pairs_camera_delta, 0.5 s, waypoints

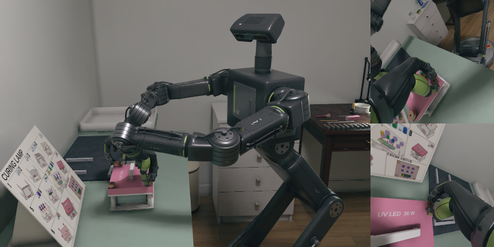R -260 143 1350, 2 95 31, -93 -10 35, 19, tips 16 29 124, 24 62 125, 6 64 125, -10 43 55, -22 42 50. L -124 189 1204, 3 95 32, -37 31 -88, 19, tips 17 -28 124, 24 -62 125, 6 -63 125, -10 -43 56, -22 -41 51. Base. Camera 661, -2 -95 -31

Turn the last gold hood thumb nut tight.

R: position x=+1 y=-1 z=+0 rotation rx=-0.7 ry=-41.4 rz=-13.7 grip=+13 thumb thumb_x=+0 thumb_y=-6 thumb_z=+0 index index_x=+0 index_y=+8 index_z=+0 middle middle_x=+0 middle_y=+6 middle_z=+0 ring ring_x=+0 ring_y=-3 ring_z=+7 little little_x=+1 little_y=-2 little_z=+5 | L: position x=+1 y=+1 z=+0 rotation rx=-1.7 ry=-41.4 rz=-13.5 grip=+13 thumb thumb_x=-1 thumb_y=+5 thumb_z=+0 index index_x=+0 index_y=-8 index_z=+1 middle middle_x=+0 middle_y=-8 middle_z=+0 ring ring_x=+0 ring_y=+2 ring_z=+6 little little_x=+1 little_y=+2 little_z=+6
